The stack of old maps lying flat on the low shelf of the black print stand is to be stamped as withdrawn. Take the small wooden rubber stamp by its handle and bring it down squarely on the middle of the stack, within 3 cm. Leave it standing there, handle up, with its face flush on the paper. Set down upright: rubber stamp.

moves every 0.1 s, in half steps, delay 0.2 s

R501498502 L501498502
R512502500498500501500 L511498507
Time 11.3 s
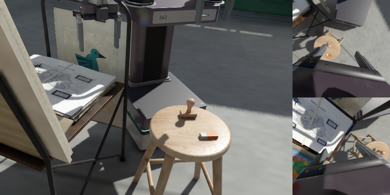C533 R472589462500600500590500543110e489481509 L568564482500600500591500542110e580483544

R528506499496500500500 L527500516
R548512498494498501500 L548498524
R566518497494496501500 L568498533498502501500
R584524495493496500500 L573498537
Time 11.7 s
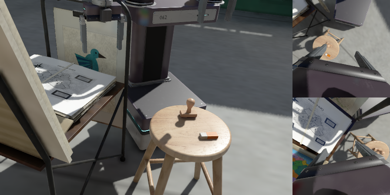C533 R477591462499600498590501543110e492480509 L573564485500600500591500542110e583481546

R594528496490494499500 L567498536
R597528494490494499500 L553498528501498497500
R600528494489494497470 L539500521
R600530494490494495500 L523500514
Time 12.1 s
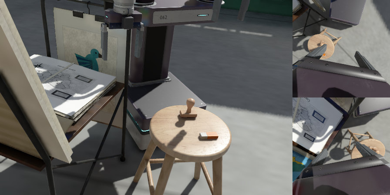C533 R499598460499600491588505547110e500480507 L588564492500600499591501542110e588477553

R600530494490494495500
R600530494491494494500
R601530491490494492500
R601532491492496491500
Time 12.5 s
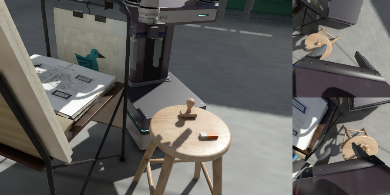C533 R519604459502599485586506550080e510483504 L590564493500600500591500542110e589476554

R600534494492498491500 L501498502
R599534493492498491500
R599534493493498488500
R587534493494500490500
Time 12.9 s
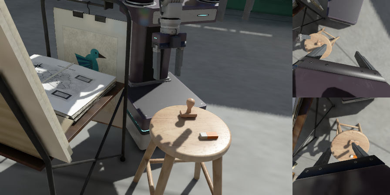C533 R540612457507598479586504551080e522489500 L590564493500600500591500542110e589476554

R574532494495502492500
R556526496497502492500
R536522497499504494500
R518514498498502497500
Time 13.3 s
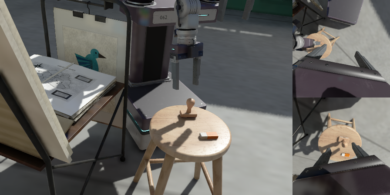C533 R553618455512597477586501550080e530495497 L590564493500600500591500542110e589476554

hold
R503498501499500498500
R501498502
hold
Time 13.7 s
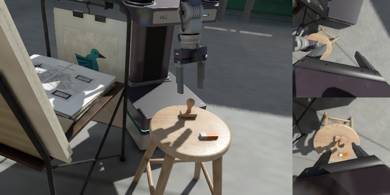C533 R555620455513596476587500549080e532497496 L590564493500600500591500542110e589476554

hold
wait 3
R499496503 L499498503
hold
hold
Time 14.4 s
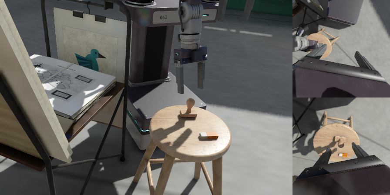C533 R555620455514596476587500549080e532497496 L590564493500600500591500542110e589476554

L501498502
hold
R500502500
R502516496
R504532491
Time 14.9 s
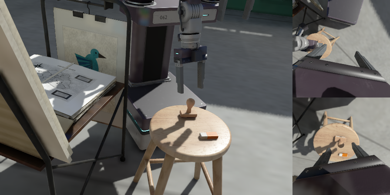C533 R555620455514596476587500549080e532497496 L590564493500600500591500542110e589476554

R506548487
R508554486
R507550489
R505540490
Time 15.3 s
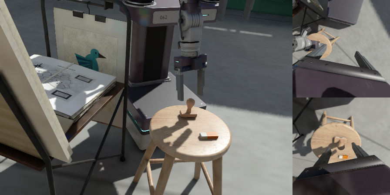C533 R556629452513596476587500549080e534506492 L590564493500600500591500542110e589476554

R503528493
R502518496
hold
R500500500
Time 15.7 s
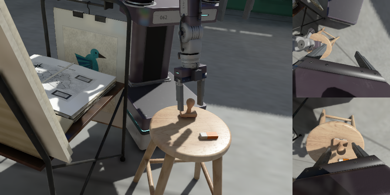C533 R557636451513596476587500549080e536512489 L590564493500600500591500542110e589476554

R498498501500500500460
R498498501500500500460
R501498502500500500460
R501498502500500500460
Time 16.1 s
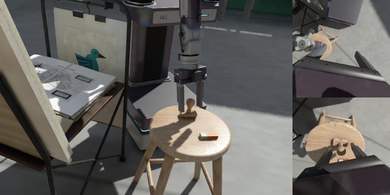C533 R557636450513596476587500549040e536512489 L590564493500600500591500542110e589476554

R500498500500500500460
hold
hold
R499486503
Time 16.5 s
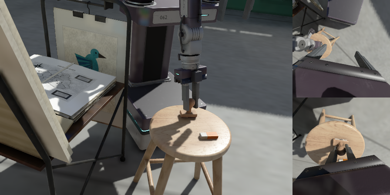C533 R557636450513596476587500549030e536512489 L590564493500600500591500542110e589476554

R499468503
R497450502
R492440503500502500500
R488444503500504500500
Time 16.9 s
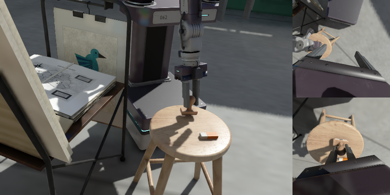C533 R557631451514596476587500549030e534507491 L590564493500600500591500542110e589476554

R485460502
R488478503500502500500
hold
hold
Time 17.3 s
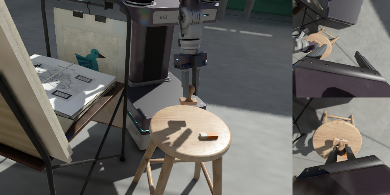C533 R554622451513596476588500547030e531500494 L590564493500600500591500542110e589476554

R497498499
R483494492498506501500
R466490483498512501500
R444488474500516500500
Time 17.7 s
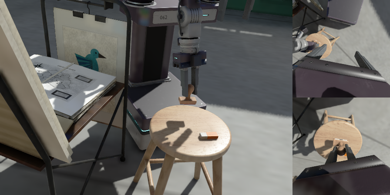C533 R552622450512596475589500545030e530500494 L590564493500600500591500542110e589476554

R425486467500522500500
R408484463500526500500
R398482465498528501500
R393482468498528501500
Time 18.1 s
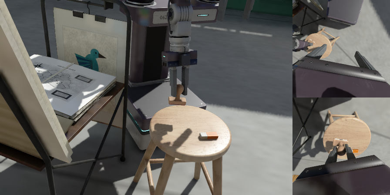C533 R539619444509596474595500532030e522498491 L590564493500600500591500542110e589476554

R390484472499528503500
R390484479501530502500
R389486484500530500500
R389486492498530501500
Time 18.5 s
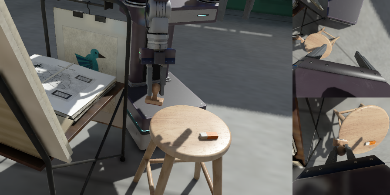C533 R517616438503596473599500512030e510496490 L590564493500600500591500542110e589476554

R388486499499528503500
R388486506499528503500
R389486510501530502500
R390486519500530500500
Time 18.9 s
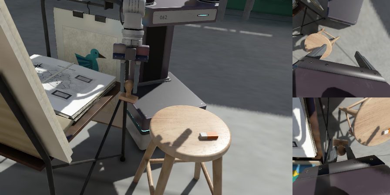C533 R494614437498596472600500491030e498495491 L590564493500600500591500542110e589476554

R390488524498528501500
R392488532499528503500
R396488537501530502500
R397488543501530502500
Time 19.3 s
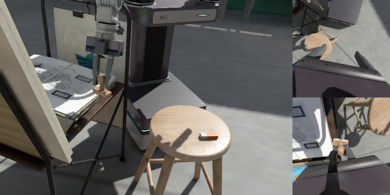C533 R468611442491596473595500468030e487494494 L590564493500600500591500542110e589476554

R398490547501528502500
R401492552501528502500
R404492557501530502500
R407494563501530502500
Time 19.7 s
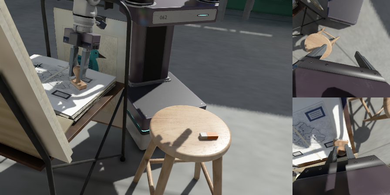C533 R447610452486596476586499449030e477493500 L590564493500600500591500542110e589476554

R409498566501530502500
R413502568501528502500
R420506571501528502500
R433512563501524502500
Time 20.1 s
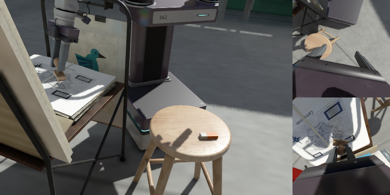C533 R431610463482596479575500434030e468493506 L590564493500600500591500542110e589476554

R449518551500518500500
R469520533500512500500
R484520519
R495512510501502502500
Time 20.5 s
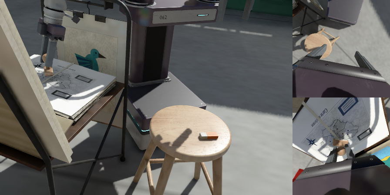C533 R419614474480596482565499424030e461495510 L590563493500600500591500542110e589476554

hold
hold
hold
hold
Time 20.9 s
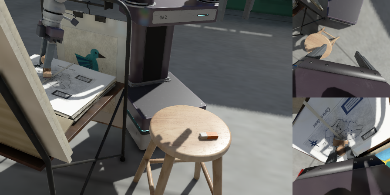C533 R419615475479596482565500424030e460496510 L590564493500600500591500542110e589476554

R500510500
R500522500
R501526502
R501520502
R501514502
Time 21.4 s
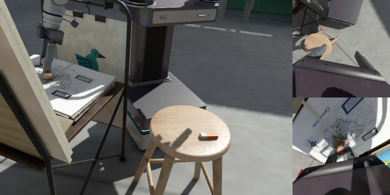C533 R419619475479596482565500424030e458499509 L590564493500600500591500542110e589476554

R503514501
R503516501
R503518501500502500530
hold
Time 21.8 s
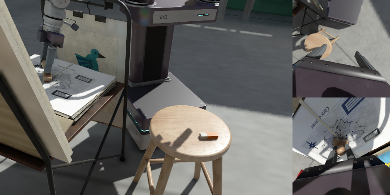C533 R418620475478596482565500424030e458500508 L590564494500600499591500542110e589476554

R503518501501500497500
hold
R501490502500500500540
R505470504500500500540
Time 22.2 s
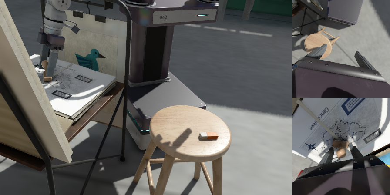C533 R418623475479596482565500424060e457502507 L590564493500600500591500542110e589476554

R506448506500500500521
R507426507
R510412508
R511406510
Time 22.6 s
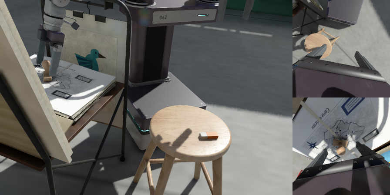C533 R419615475479596482565500424110e461494511 L590564493500600500591500542110e589476554

R511408510
R510424508
R506446506
R505472504
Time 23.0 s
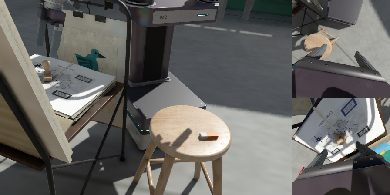C533 R421597477479596482565500424110e470483518 L590564493500600500591500542110e589476554

hold
R500496500
hold
hold
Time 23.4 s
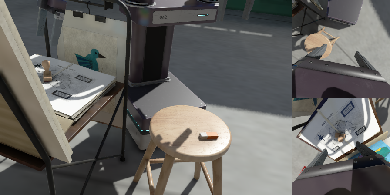C533 R422591478479596482565500424110e471482520 L590564493500600500591500542110e589476554

hold
hold
hold
hold
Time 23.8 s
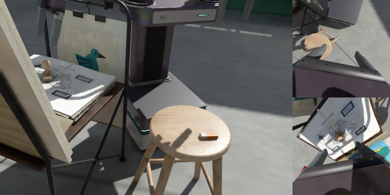C533 R422591478479596482564500424110e471482520 L590564493500600500591500542110e589476554

hold
hold
hold
hold
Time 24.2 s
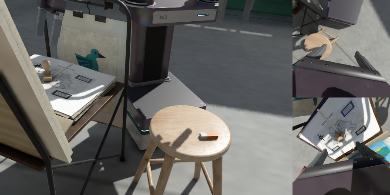C533 R422591478479596482564500424110e471482520 L590564493500600500591500542110e589476554

done
